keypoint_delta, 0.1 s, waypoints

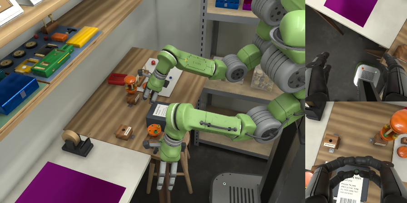R -82 848 975, -42 90 7, 14 -1 99, 0, tips 18 -8 130, 18 5 130, -18 14 130, -18 -13 130. L -22 828 578, -26 97 -2, -8 0 100, 126, tips 18 74 147, 18 -74 147, -18 -74 147, -18 74 147. Base. Camera 979, -4 66 75, 100 7 0

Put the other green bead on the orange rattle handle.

R499493452502500489500501498t500502499i500497498m500498499r500502499 L500500500 B500500500
